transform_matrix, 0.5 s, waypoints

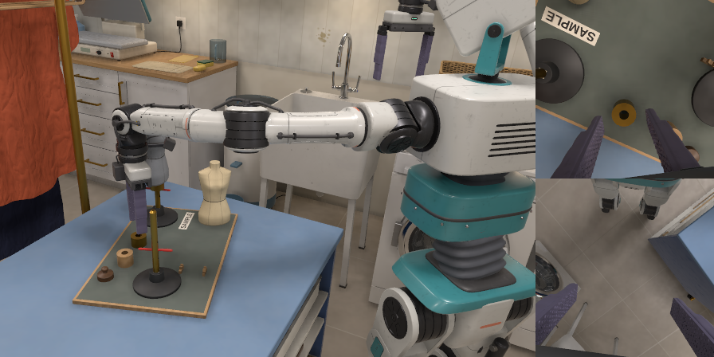R 373 15 397, 0 0 -100, 0 100 0, 128. L 281 748 75, -1 0 -100, -99 -17 1, 58. Base. Camera -724 795 662, 85 -32 -42, -32 -94 6
right matrix: -1.000 -0.001 0.000 0.373 -0.001 1.000 0.000 0.015 0.000 0.000 -1.000 0.397; gripper: 0.128
left matrix: 0.167 -0.986 -0.007 0.281 -0.986 -0.167 -0.004 0.748 0.003 0.008 -1.000 0.075; gripper: 0.058
base: 0.000 0.000 0.000

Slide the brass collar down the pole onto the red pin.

right matrix: -1.000 0.000 0.000 0.372 0.000 1.000 0.000 0.014 0.000 0.000 -1.000 0.397
left matrix: 0.166 -0.986 0.002 0.282 -0.986 -0.166 -0.004 0.748 0.004 -0.002 -1.000 0.028
